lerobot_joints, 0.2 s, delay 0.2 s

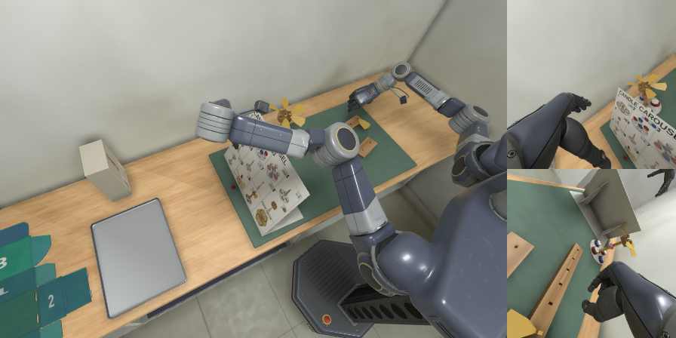R joints 61 78 -81 59 114 -75 -99, 572 -363 137, 32 -1 -95, 10 99 3, 8, tips 15 31 124, 15 63 125, 6 43 74, -10 41 65, -21 39 59. L joints -9 111 75 60 -55 -107 -57, 601 289 418, 2 -23 -97, -93 35 -10, 96, tips 15 12 123, 21 -106 124, 4 -106 125, -13 -107 122, -28 -104 102. Torso joints 567. Base. Camera 198 537 981, 39 -33 -86, -60 -80 4
{"right_j1.pos": 61.3, "right_j2.pos": 78.2, "right_j3.pos": -80.7, "right_j4.pos": 59.0, "right_j5.pos": 114.4, "right_j6.pos": -74.7, "right_j7.pos": -98.7, "right_grip.pos": 8, "right_thumb_x.pos": 15.5, "right_thumb_y.pos": 30.6, "right_thumb_z.pos": 124.2, "right_index_x.pos": 15.2, "right_index_y.pos": 63.3, "right_index_z.pos": 125.2, "right_middle_x.pos": 6.4, "right_middle_y.pos": 43.3, "right_middle_z.pos": 74.2, "right_ring_x.pos": -10.1, "right_ring_y.pos": 40.7, "right_ring_z.pos": 65.5, "right_little_x.pos": -21.0, "right_little_y.pos": 38.8, "right_little_z.pos": 59.3, "left_j1.pos": -8.6, "left_j2.pos": 111.4, "left_j3.pos": 74.9, "left_j4.pos": 59.6, "left_j5.pos": -55.0, "left_j6.pos": -106.8, "left_j7.pos": -56.7, "left_grip.pos": 100, "left_thumb_x.pos": 15.1, "left_thumb_y.pos": 12.0, "left_thumb_z.pos": 123.1, "left_index_x.pos": 21.1, "left_index_y.pos": -105.7, "left_index_z.pos": 124.2, "left_middle_x.pos": 4.0, "left_middle_y.pos": -106.2, "left_middle_z.pos": 125.3, "left_ring_x.pos": -12.5, "left_ring_y.pos": -106.9, "left_ring_z.pos": 121.6, "left_little_x.pos": -28.1, "left_little_y.pos": -104.4, "left_little_z.pos": 102.2, "t1.pos": 566.9, "forward.pos": 0.0, "left.pos": 0.0, "turn_left.pos": 0.0}

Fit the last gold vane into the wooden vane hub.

{"right_j1.pos": 61.2, "right_j2.pos": 75.8, "right_j3.pos": -80.9, "right_j4.pos": 45.5, "right_j5.pos": 115.2, "right_j6.pos": -82.1, "right_j7.pos": -117.6, "right_grip.pos": 8, "right_thumb_x.pos": 15.4, "right_thumb_y.pos": 30.7, "right_thumb_z.pos": 124.2, "right_index_x.pos": 14.7, "right_index_y.pos": 63.6, "right_index_z.pos": 125.2, "right_middle_x.pos": 6.4, "right_middle_y.pos": 43.3, "right_middle_z.pos": 73.5, "right_ring_x.pos": -10.1, "right_ring_y.pos": 40.7, "right_ring_z.pos": 65.2, "right_little_x.pos": -20.9, "right_little_y.pos": 38.6, "right_little_z.pos": 59.8, "left_j1.pos": -8.6, "left_j2.pos": 111.3, "left_j3.pos": 74.9, "left_j4.pos": 59.6, "left_j5.pos": -55.0, "left_j6.pos": -106.7, "left_j7.pos": -56.7, "left_grip.pos": 100, "left_thumb_x.pos": 15.1, "left_thumb_y.pos": 12.0, "left_thumb_z.pos": 123.1, "left_index_x.pos": 21.1, "left_index_y.pos": -105.7, "left_index_z.pos": 124.2, "left_middle_x.pos": 4.0, "left_middle_y.pos": -106.2, "left_middle_z.pos": 125.3, "left_ring_x.pos": -12.5, "left_ring_y.pos": -106.9, "left_ring_z.pos": 121.6, "left_little_x.pos": -28.1, "left_little_y.pos": -104.4, "left_little_z.pos": 102.2, "t1.pos": 567.2, "forward.pos": 0.0, "left.pos": 0.0, "turn_left.pos": 0.0}
